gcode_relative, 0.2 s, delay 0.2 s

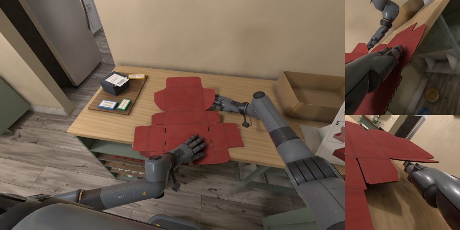R 706 -118 789, 21 40 -89, 42 79 45, 26, tips 55 104 74, 33 141 99, 6 153 102, -22 144 98. L 416 3 756, 27 -18 -95, -76 56 -32, 32, tips 58 -103 74, 34 -145 93, 6 -157 96, -22 -148 92. Base. Head 12 50. Camera 124 16 1408, 63 13 -77, 21 -98 0

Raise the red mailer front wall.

T1 G91 G1 X-23.0 Y3.4 Z22.7 A-0.1 B-0.1 C7.8 S27.8
T1 M100 (thumb) 1.6 -0.1 0.3
T2 G91 G1 X0.0 Y0.0 Z0.0 A0.0 B0.0 C0.0 S16.3
T2 M100 (middle) 0.0 0.8 1.0
